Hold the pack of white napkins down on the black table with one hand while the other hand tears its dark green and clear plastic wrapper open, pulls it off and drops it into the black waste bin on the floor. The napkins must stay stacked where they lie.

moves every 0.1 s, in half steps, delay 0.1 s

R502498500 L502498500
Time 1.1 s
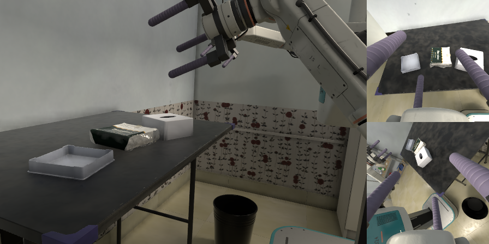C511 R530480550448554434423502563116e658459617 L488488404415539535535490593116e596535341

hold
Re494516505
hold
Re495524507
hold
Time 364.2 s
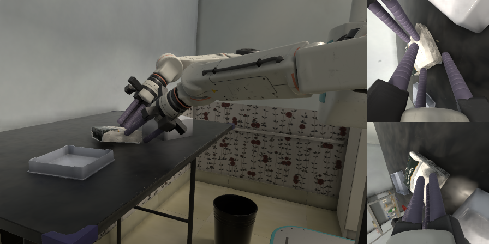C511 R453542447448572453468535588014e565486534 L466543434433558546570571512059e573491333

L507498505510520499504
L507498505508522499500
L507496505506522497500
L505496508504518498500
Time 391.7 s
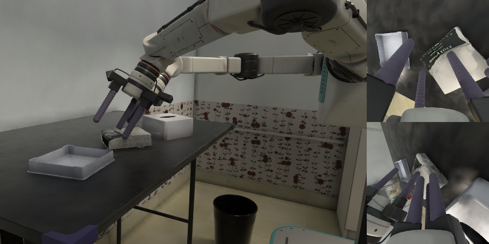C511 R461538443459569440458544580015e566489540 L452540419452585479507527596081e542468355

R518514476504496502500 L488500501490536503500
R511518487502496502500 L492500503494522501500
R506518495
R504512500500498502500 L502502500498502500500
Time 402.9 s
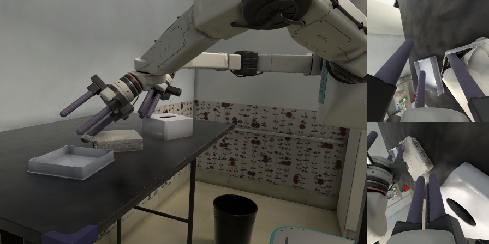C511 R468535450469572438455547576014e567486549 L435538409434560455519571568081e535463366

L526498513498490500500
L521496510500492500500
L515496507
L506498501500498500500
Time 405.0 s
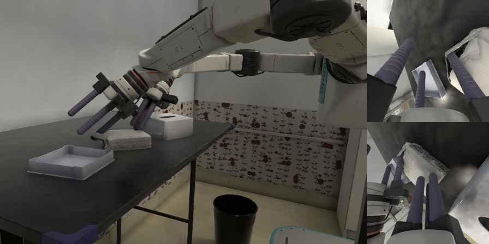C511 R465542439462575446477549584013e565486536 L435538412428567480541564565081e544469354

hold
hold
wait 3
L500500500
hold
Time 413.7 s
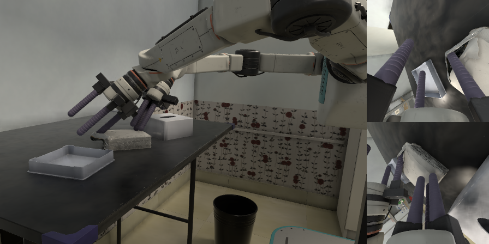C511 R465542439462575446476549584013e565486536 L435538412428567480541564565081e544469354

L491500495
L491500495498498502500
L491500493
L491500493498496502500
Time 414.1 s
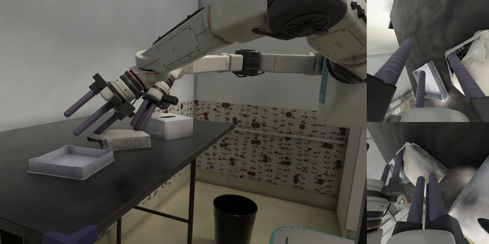C511 R465542439462575446476549584013e565486536 L433538411428566479540565565081e542469355

L493500495
hold
hold
L496500498495504494500
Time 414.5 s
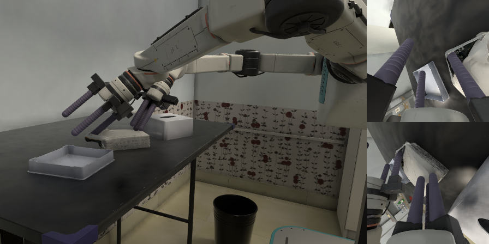C511 R465542439462575446476549584013e565486536 L432538411428566478539565565081e542469356

L492502501491508489500
L492504503487508487500
L492504503487508487500
L492504503488508485500
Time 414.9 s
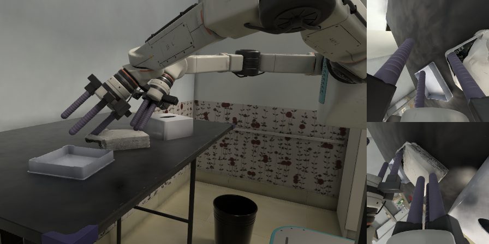C511 R465542439462575446476549584013e565486536 L431539412434571477550565557081e539466359

L492504501488508485500
L492508501489508487500
L492514503491508489500
L492516501491510489500
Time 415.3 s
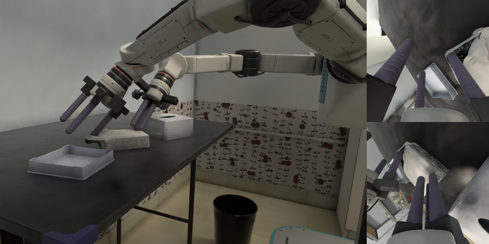C511 R465542439462575446476549584013e565486536 L430541413441577476561562549081e536463364

L492516501491508489500
L494510499493504495500
L496506496496502500500
hold
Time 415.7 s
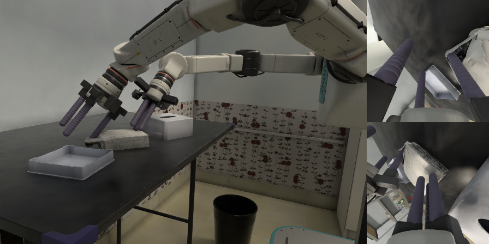C511 R465542439462575445476549584013e565486535 L429543414444579476566560544081e535463366

hold
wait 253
R504516500501502494500
R504522500501506492500
R502524500501506490500
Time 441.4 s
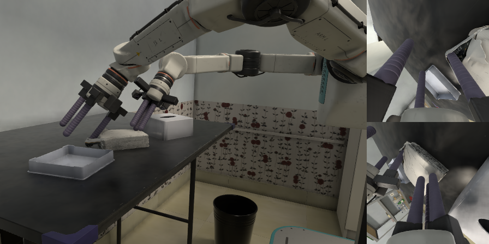C511 R465542439462575446478549584013e565486535 L429543414444579476566560544081e535463366

R502528498501506490500
R504528498 L495504492496498504500
L493502491497498506500
L491502489495498507500
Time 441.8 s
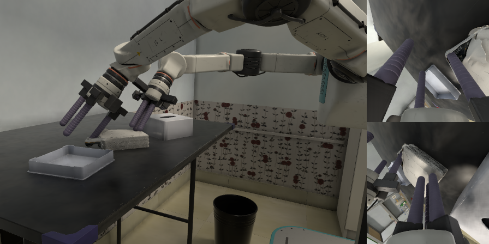C511 R465543439462576447482550585012e565486533 L429542414443579476565561545081e535463366

L489502487495498507500
L489502487495498509500
L490502485495496509500
L488502483495496509500
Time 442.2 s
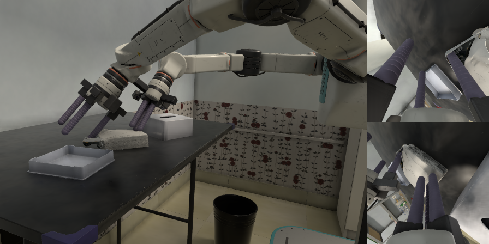C511 R465543439462576447482550585012e565486533 L428541413441576474563564544082e535463366

L488504483495498509500
L488506485495498507500
hold
hold
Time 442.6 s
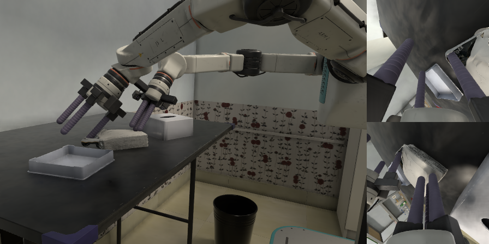C511 R465543439462576447482550585012e565486533 L428541412440575473561565545082e535463366

hold
hold
L499498492495500511500
L506490497496500517500
L510488499496502519500
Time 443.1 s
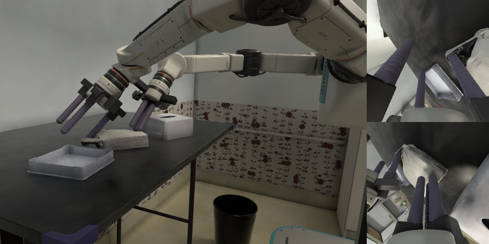C511 R465543439462576447482550585012e565486533 L428541412438574473560566545082e535463366

L512486503498502516500
R506520499 L510482503500502516500
R504514500 L506476503500504518500
R504510500500500496500 L506474501500506518500
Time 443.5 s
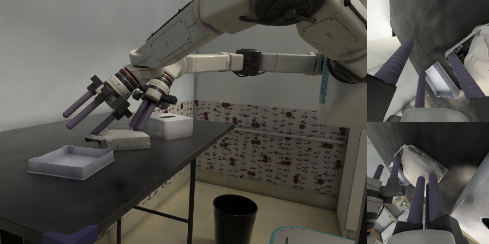C511 R465543439463577448483550585013e565485533 L431537413429566474552573544081e540464360

R506506499 L506470503500506516500
R504506502 L506476501501502512500
R504506500 L502480500501500510500
L500482498499500508500
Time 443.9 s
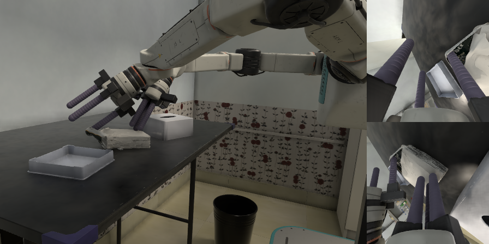C511 R465542439463577447483550585013e565485533 L432532413422558477545578543081e543465356

L500482498499500508500
R504508502 L500482498501500508500
L500484498501500506500
L500488498
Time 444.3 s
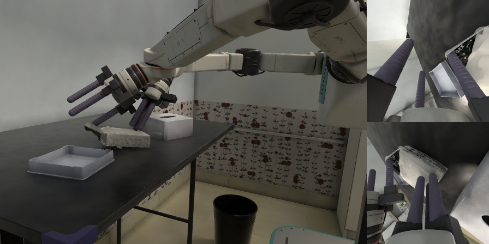C511 R465542439463577447483550585013e565485534 L432528413419554478542580543081e544466355

hold
hold
hold
L498494498498500504500
R504510502 L496490496498502504500
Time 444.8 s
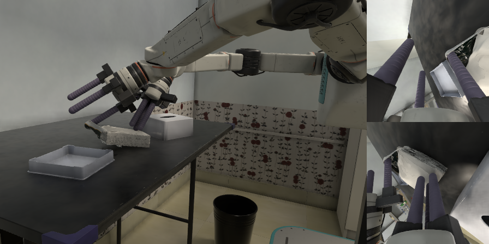C511 R465542439463577447483550585013e565485534 L432527413419554478541580543081e544466354

L496488496498504504500
R504510502 L496488496498504504500
L494488497498504504500
L493488495498504504500
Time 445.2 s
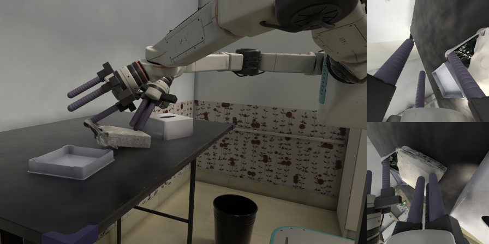C511 R465542439463576447483550585013e565485534 L432526413417552480541581542082e545466353

L493486495498504504500
L493486495498504504500
hold
hold
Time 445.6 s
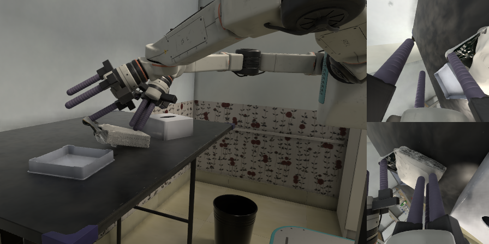C511 R465542439463576447483551585013e565485534 L431524413416551483541582540082e547468351

hold
L496494496
R504512502
R504516502
R506520501 L493494495
R506522501 L491494493
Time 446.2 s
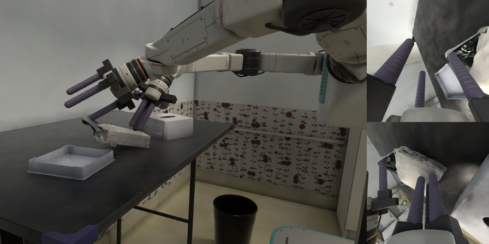C511 R465542438463576447483551585013e565486533 L431524413416551483541582540082e547468351

L491494493
L489494493
L489492491
L489492491
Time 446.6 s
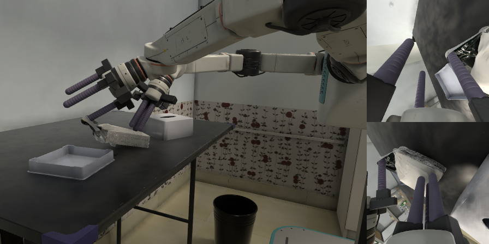C511 R465543438462576447482551584012e565486533 L430524412416551483542582540082e547468351

R506522501 L489492491
hold
hold
hold
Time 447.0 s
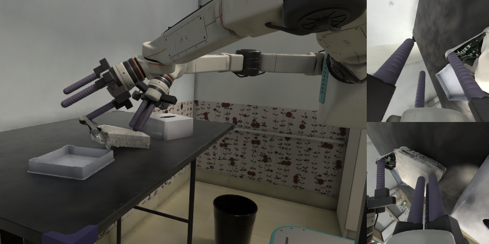C511 R465543438462576447482551584012e565486533 L429524411416551483542582540082e547468351

hold
hold
hold
hold
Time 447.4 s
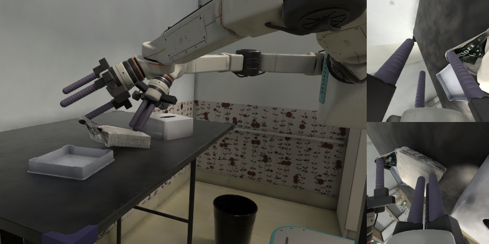C511 R465543438462576447482551584012e565486533 L429524411415551483541582540082e547468351

hold
R506520499
hold
hold
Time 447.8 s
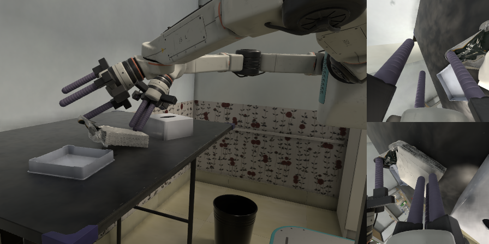C511 R464543438462576447483550585012e565486533 L429523411415550483541582540081e547468351

hold
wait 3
L498498498
R506516501 L484500500500502500500
R506514501 L470504501500504500500
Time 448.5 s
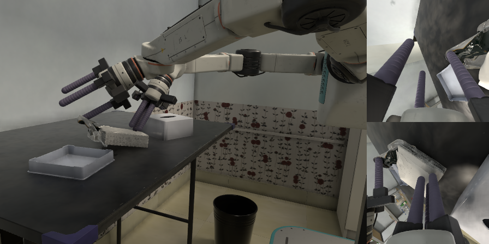C511 R464543439462576447483550585012e565486533 L428523411415550483541582540081e546467352

R506514501 L462506504
L460508502500504502500
L458506504
L458506502500502502500
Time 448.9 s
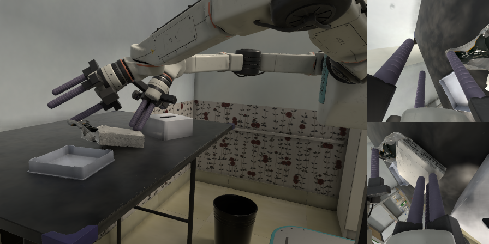C511 R464542439463576447483550585013e565485534 L420525411415550485542582539081e542466356

L456504504498504502500
L460506502
L478506502500502500500
hold
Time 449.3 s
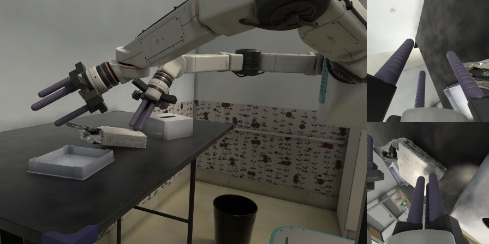C511 R464542439463576447483550585013e565485534 L411527412414550487542582538081e538465361

L502498500
hold
hold
hold
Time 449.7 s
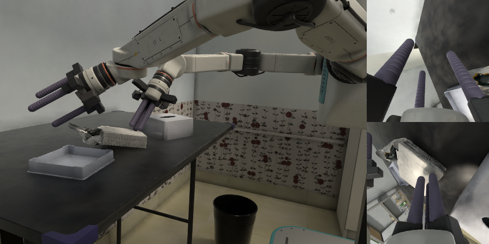C511 R465542439463576447483550585013e565485534 L411527412414550487543582538081e538465361

hold
hold
hold
hold
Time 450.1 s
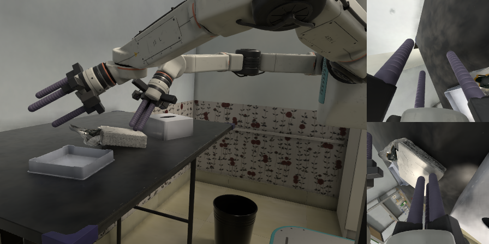C511 R465542439463576447483550585013e565485534 L411527412414550487543582538081e538465361

hold
L504488502510490495509
L508480503519480488500
L511478505521478486500
L513482505521476486500
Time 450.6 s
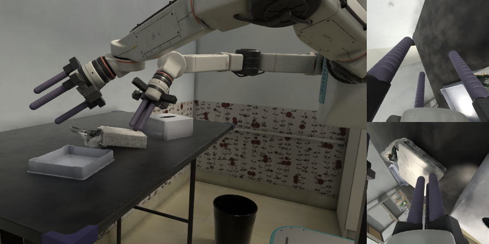C511 R465542439463576447483550585013e565485534 L412524413420557484543574551090e537463363

L513486505523476486500e488492517
L515490507523478486508e487496515
L517498506521476486500e490494517
L519500508521474488500
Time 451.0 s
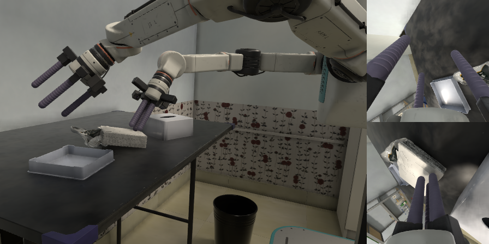C511 R465542439463576447483550585013e565485534 L415523414430569481539560570098e535461366

L519500508519474490500
L522502504519474490500
L527504505519474490500
L529504505519472490500
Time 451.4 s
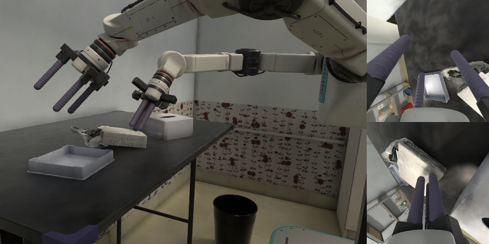C511 R465542439463576447483550585013e565485534 L420523415440577479527545585098e534460368

L531506507519472490500
L533508507519474490500
L535512506519474490500
L535514504517474490500
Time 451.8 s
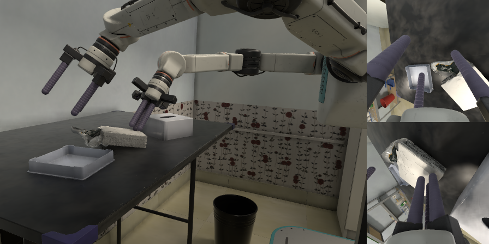C511 R465542439463576447483550585013e565485534 L426526416450584479511530595098e534459368

L522508504511484493500
hold
hold
hold
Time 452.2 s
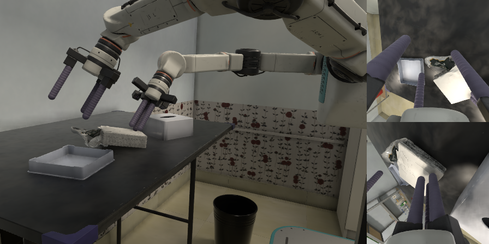C511 R465542439463576447483550585013e565485534 L429527417454587480505525597098e534460368

L503514494502486498500
L507532487503472494500
L509546487503468494500
L509552491502470496500
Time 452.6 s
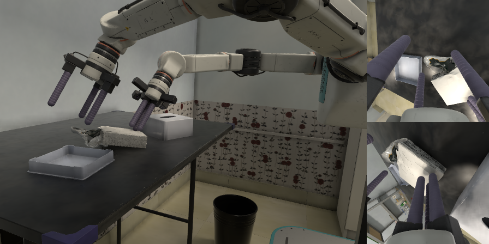C511 R465542439463576447483550585013e565485534 L430533414461589475490523597098e532461371

L509554493502476496500
L507552493502480498500
L504544498
L502532500502498500500
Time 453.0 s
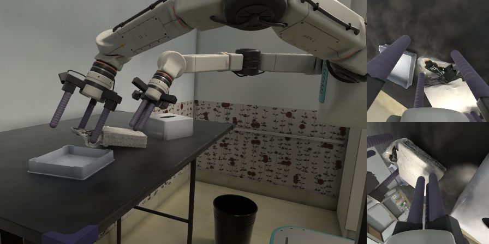C511 R465542439463576447483550585013e565485534 L431545413467590470476522594098e529464375

L502516500
L502504500500500500500
hold
hold
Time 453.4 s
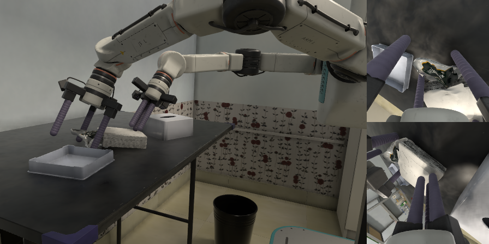C511 R465542439463576447483550585013e565485534 L431547413467590471476522595098e529465375

L507500505500500500470
L511504511500500500460
L513504513500500500460
L513504513500500500490
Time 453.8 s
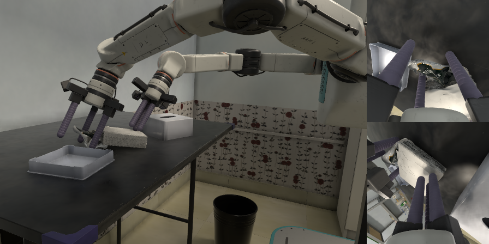C511 R465542439463576447483550585013e565485534 L433548415467590471476522595057e529465375

L511504511500500500490
L511504507500500500490
L509502507500500500490
L507502507500500500490
